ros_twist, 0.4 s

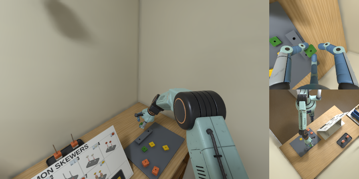R 684 9 136, 38 30 -87, 88 -41 24, 33, tips 0 -26 146, 19 11 145, -22 13 146. Base. Camera 58 191 738, 86 -19 -47, -21 -98 0

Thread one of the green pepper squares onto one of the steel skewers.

twist: {linear: {x: 0.055, y: 0.226, z: 0.066}, angular: {x: 0.00, y: 0.00, z: 0.00}}
gripper: {position: 0.018}
thumb: {thumb_x: 0.000, thumb_y: 0.000, thumb_z: 0.000}
index: {index_x: 0.000, index_y: 0.000, index_z: 0.000}
middle: {middle_x: 0.000, middle_y: 0.000, middle_z: 0.000}
cmd_vel: {linear: {x: 0.000, y: 0.000}, angular: {z: 0.000}}
